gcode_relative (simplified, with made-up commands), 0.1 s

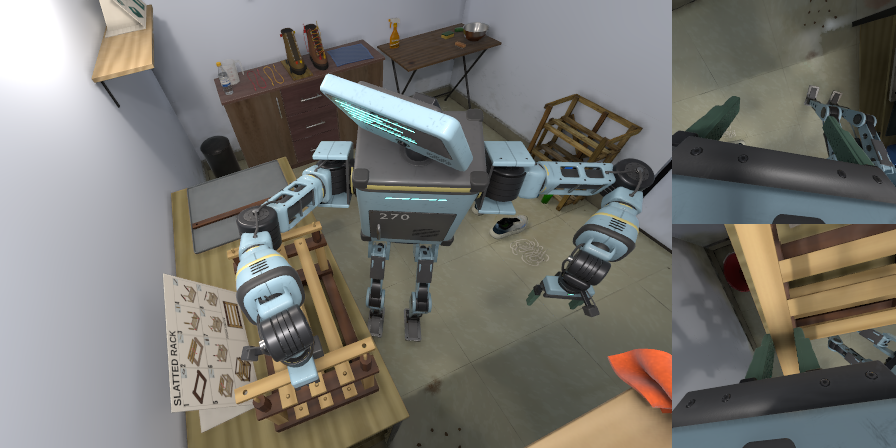R 590 -227 382, 1 -1 -100, -89 -46 0, 27. L 261 435 135, 0 0 -100, 0 -100 0, 110. Base. Camera 753 -74 1084, -62 -16 -77, -14 99 -9

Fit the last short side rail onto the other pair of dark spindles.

T1 G91 G1 X0.8 Y0.6 Z-11.6 A0.5 B0.2 C-0.2 S0.0
